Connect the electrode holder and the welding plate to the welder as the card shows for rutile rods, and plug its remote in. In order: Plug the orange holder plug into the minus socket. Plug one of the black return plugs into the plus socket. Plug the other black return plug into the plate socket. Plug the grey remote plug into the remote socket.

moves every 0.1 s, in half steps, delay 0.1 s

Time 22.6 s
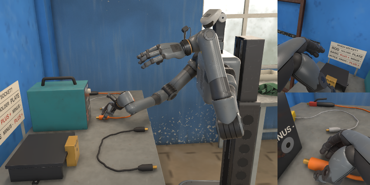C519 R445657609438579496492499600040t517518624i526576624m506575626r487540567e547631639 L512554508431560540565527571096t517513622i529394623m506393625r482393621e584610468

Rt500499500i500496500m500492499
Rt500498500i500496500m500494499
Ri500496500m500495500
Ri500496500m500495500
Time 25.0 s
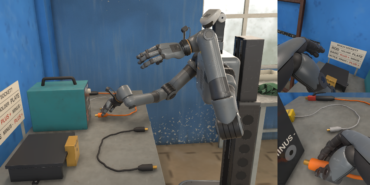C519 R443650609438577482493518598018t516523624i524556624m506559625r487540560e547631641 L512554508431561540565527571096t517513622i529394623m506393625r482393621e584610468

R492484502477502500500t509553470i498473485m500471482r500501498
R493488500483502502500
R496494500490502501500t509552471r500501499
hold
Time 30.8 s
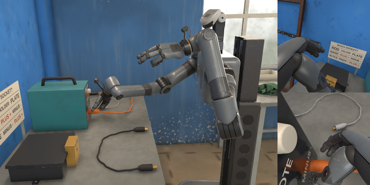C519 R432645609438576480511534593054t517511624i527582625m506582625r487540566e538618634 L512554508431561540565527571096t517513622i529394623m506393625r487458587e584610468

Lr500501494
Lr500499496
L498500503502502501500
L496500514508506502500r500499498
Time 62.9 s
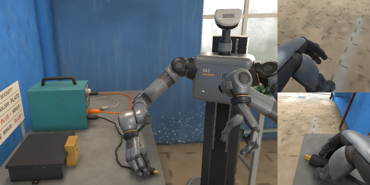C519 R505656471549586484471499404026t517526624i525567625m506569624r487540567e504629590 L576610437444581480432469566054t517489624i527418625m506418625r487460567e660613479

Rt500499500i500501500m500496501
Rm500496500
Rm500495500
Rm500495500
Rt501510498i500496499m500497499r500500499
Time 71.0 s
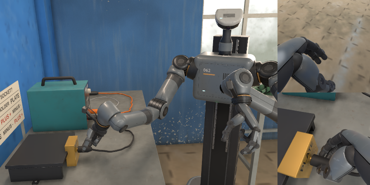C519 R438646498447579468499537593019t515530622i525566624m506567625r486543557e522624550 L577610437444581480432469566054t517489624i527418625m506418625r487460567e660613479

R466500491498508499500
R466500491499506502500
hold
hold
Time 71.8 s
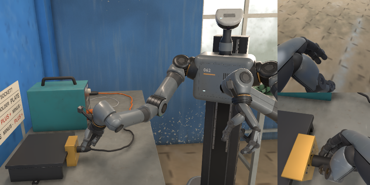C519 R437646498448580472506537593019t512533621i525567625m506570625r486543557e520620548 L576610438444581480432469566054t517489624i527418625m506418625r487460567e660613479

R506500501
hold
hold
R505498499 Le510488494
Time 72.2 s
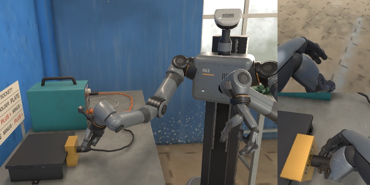C519 R437646498447580472506537593019t512532622i525566625m506569625r486543557e521621549 L575610437444581481432469567054t517489624i527418625m506418625r487460567e660613479

Re507498492 L503500499
hold
hold
R503500499t508536482i498479492m500477490
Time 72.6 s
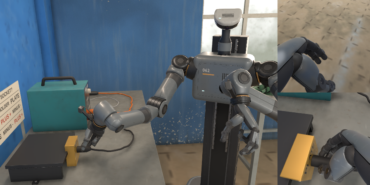C519 R437646498447580472506537593019t513533622i525566625m506569625r486543557e522621548 L576610437444581481432469566054t517489624i527418625m506418625r487460567e661611478

R501500498t502513496i499493498m500491497 L502498501
Rt500499500i500501500m500501500
Rt500499500i500501500m500501500 L500500500
R500500500t500498500i500501500m500501500 L497500501e488514505
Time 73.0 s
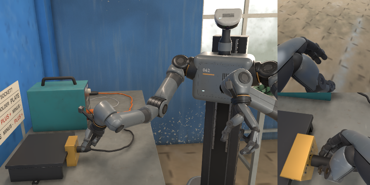C519 R437646498447580472506537593023t513531622i525568625m506571626r486543557e522621548 L576610437444581480432469566054t517489624i527418625m506418625r487460567e661611478

Rt500498500i500501500m500501500
Rt501493500i500504500m500504499r500499502
Rt502486501i501511500m500510499r500499505
Rt503483501i502516499m500514498r500499505
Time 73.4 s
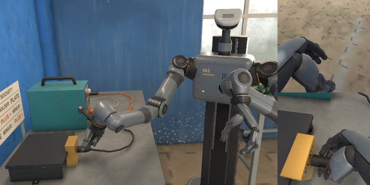C519 R437646497448580471506537593030t513527622i526572625m506574625r487542558e522621548 L576610437444581480432469566054t517489624i527418625m506418625r487460567e660613479

Rt503487501i501510499m500509499r500499505
Ri500503500m500502500r500499505
R501498503t501503500i500496500m500496500r500499505
R504488505i499494500m500495500
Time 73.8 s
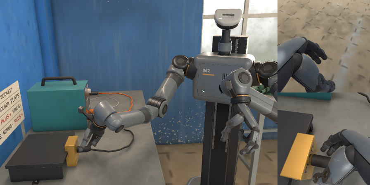C519 R437646497448580471506537593055t516512623i527583625m506584624r487541564e522621548 L576610437444581480432469566054t517489624i527418625m506418625r487460567e660613479

R509476508m500495500
R514460520501496503500i500497500m500495500
R517450535500490504500t501509500i500496500r500500499
R515448557500486507500t500500501i500499500m500499500r500500501
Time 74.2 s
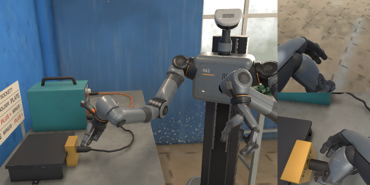C519 R439639501447580470503537593045t516517623i526578624m506578624r487540567e522623549 L576610437444581480432469566054t517489624i527418625m506418625r487460567e660613479

R510450578502486508500t501508499i500495499m500496499r500500499
R504462593505486507500t500496500i500501500m500500501r500500501
R499476601506486506500e513544554 L500500500
R498488606509486505500m500502501
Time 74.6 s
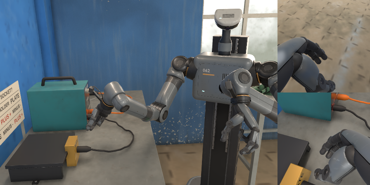C519 R441630519446577466490535593038t517521623i526575624m506576624r487540567e524633560 L576610437444581481432469566054t517489624i527418625m506418625r487460567e660613479

R501492605509488505500
R502494608509488505500e520536553
R504496609508488502500e524532551
R506498605508490502500
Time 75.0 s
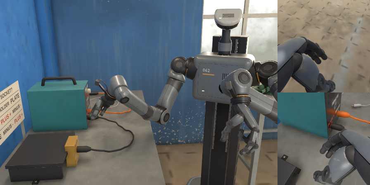C519 R442628545448577464478528593043t517517623i526577624m506577625r487540567e529644575 L576610437444581481432469566054t517489624i527418625m506418625r487460567e660613479

R506498605508492502500
R505498607506492501500
R506498608506492501500e513518568
R507498606507492500500e513514568
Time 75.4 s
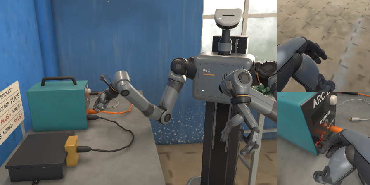C519 R443628566449578465472524593043t517517623i526577624m506577625r487540567e532648586 L576610437444581481432469566054t517489624i527418625m506418625r487460567e660613479

R505500607507492500500e515510562
R502502608507492500500e517508558
R501504605506494497500e516504556
R498506606507494495500e514500555
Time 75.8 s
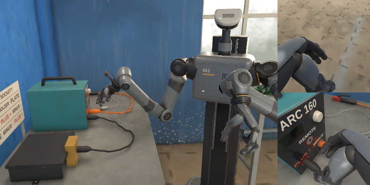C519 R445628590451580465466519592044t517517623i526577624m506577625r487540567e536651600 L576610437444581481432469566054t517489624i527418625m506418625r487460567e660613479

R497508607507492495500e513500554
R497512605506492494500e512498551
R497516605505492491500e508494549
R496522606505490487500e508490553
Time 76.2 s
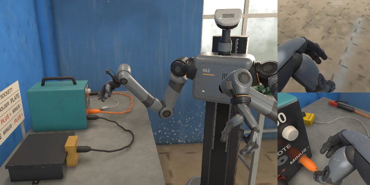C519 R444630613457584466461517591044t517517623i526577624m506577625r487540567e538650612 L576610437444581481432469566054t517489624i527418625m506418625r487460567e660613479

R496526602505490487500e508486562
R494532601504492486500e508484558
R496536597503492483500e503484546
R496538586500492484500e499484537
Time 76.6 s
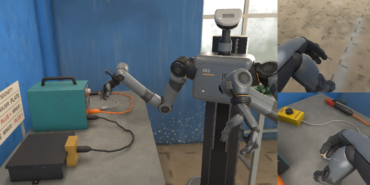C519 R444637636470589465456519588044t517517623i526577624m506577625r487540567e540648624 L576610437444581480432469566054t517489624i527418625m506418625r487460567e660613479

R496534570499494486500e498486531
R500526548499496490500
R499516530500498496500
R499506513501500498500
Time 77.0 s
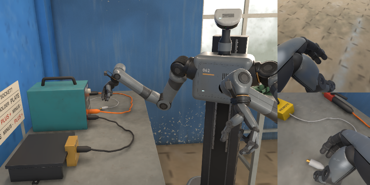C519 R444644650480591463454524585044t517517623i526577624m506577625r487540567e540644631 L576610437444581480432469566054t517489624i527418625m506418625r487460567e660613479

R500502504
hold
hold
R501504498505500503500t500503500i500498500m500497499
R500510496510500506500t500506500r500500499
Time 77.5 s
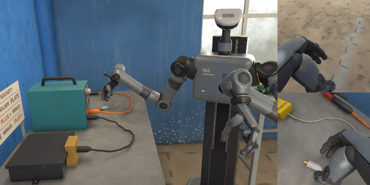C519 R444644651480591464454524586043t517517623i526577624m506577625r487540567e541645632 L576610437444581480432469566054t517489624i527418625m506418625r487460567e660613479

R500516496517500507500t502523496i499489499m500489497r500500497
R499522495523500511500t500502500i500497500m500497500r500500499
R499526495524502514500t501515497i499492499m500492499r500500499
R498528492522502513500t499490502i500503501m500503502r500500502
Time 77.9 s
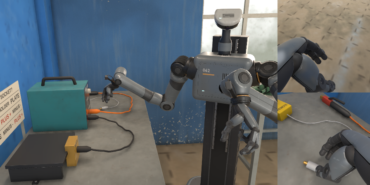C519 R443649650474594478453508588024t518529622i526570624m506570623r487540565e548647630 L576610437444581480432469566054t517489624i527418625m506418625r487460567e660613479

R495532493517500510500m500502501
R492534493510500506500t499490502r500500501
R493532496i500501500
R495526497
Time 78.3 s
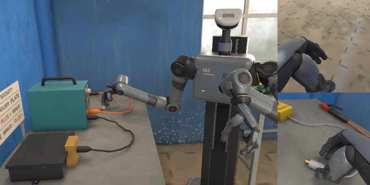C519 R442655649468594488454495588032t517523624i526572625m506571624r487540567e552648628 L576610437444581480432469566054t517489624i527418625m506418625r487460567e660613479

R497518498
R499512497
hold
Rm500501501
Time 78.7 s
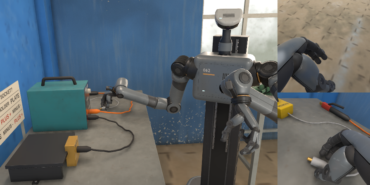C519 R441658649467594489454494588033t517522624i526572625m506572624r487540567e553649627 L576610437444581480432469566054t517489624i527418625m506418625r487460567e660613479

Rt500499500
hold
Rt500503500i500497500m500498501
R498510499t500505500i500495500m500496501
R498508499
Rt500505500i500495500m500495500
R499508497t500504500i500495500m500495500
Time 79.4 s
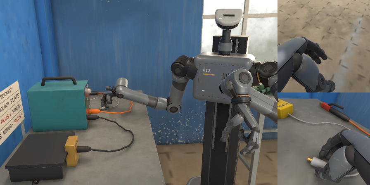C519 R441657649467594489454494588026t517526624i525567625m506570625r487540567e553649627 L576610437444581480432469566054t517489624i527418625m506418625r487460567e660613479

Rt500504500i500495500m500495500
Rt500504500i499495500m500495500
Rt500504500i499494500m500495500
Rt500499500i500499500m500495500
